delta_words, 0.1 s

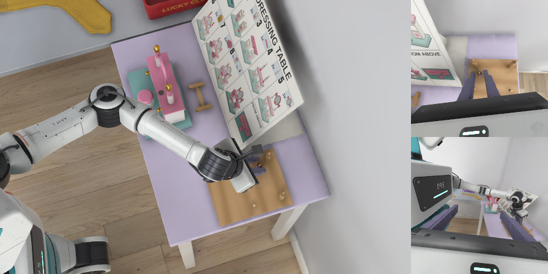R -172 1296 62, -19 17 97, 98 1 19, 128. L 127 1532 431, 44 87 23, 46 1 -89, 26. Base. Camera 2350, 0 95 32, 100 0 0

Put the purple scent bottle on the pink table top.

R right 0 L right 2 down 7 away 1 tipaway 0 B500500500
